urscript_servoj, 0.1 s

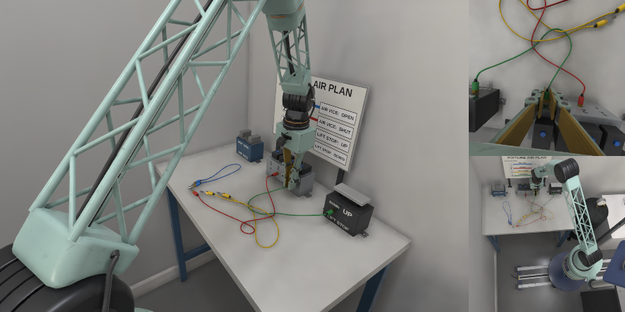R joints 65 45 101 0 33 26, 368 -726 905, 0 -2 -100, 100 0 0, 13. Torso joints 155. Camera -235 -86 1485, 74 -47 -48, -54 -84 0
servoj([1.1337, 0.7910, 1.7566, -0.0075, 0.5750, 0.4463])
rq_move(237)
set_torso([0.155])

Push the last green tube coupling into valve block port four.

servoj([1.1304, 0.7854, 1.7643, -0.0198, 0.5691, 0.4598])
rq_move(216)
